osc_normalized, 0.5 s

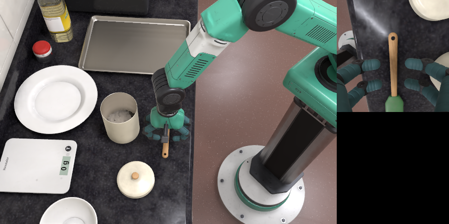R 499 -235 51, 1 0 -100, 71 -70 0, 36, tips 18 -26 130, 18 26 131, -18 26 131, -18 -26 130. Camera 825 120 1002, -35 -37 -86, -75 66 2

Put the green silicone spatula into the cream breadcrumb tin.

[0.029, 0.019, -0.163, -0.007, 0.002, -0.014, 0.43, 0.000, 0.000, 0.000, 0.000, 0.000, 0.000, 0.000, 0.000, 0.000, 0.000, 0.000, 0.000]
